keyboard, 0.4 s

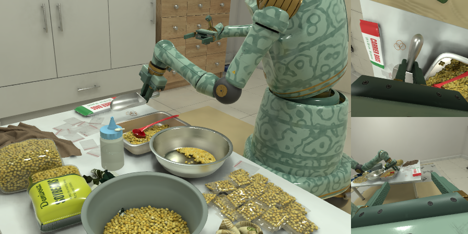R 109 316 1724, -68 7 -73, -74 -2 68, 110. L -108 466 1240, -37 92 11, 60 33 -73, 17. Camera 559, 1 40 92, 100 -3 0

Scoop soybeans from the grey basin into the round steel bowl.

L> r3 x17
